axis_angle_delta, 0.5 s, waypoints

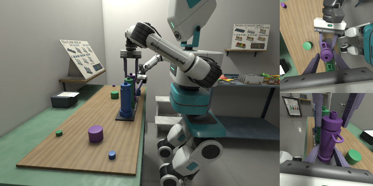R 402 -82 80, 30 81 -50, 94 -34 0, 57. L 403 -81 194, 0 0 -100, -100 9 0, 58. Base. Camera 296 816 394, 5 -94 -33, -100 -6 2

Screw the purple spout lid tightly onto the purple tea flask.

right rotation: -0.19 0.98 0.11 0.1; gripper: 4.5
left position: -0.1 0.0 0.0; rotation: 0.00 -0.01 1.00 61.8
base: 0.0 0.0 0.0
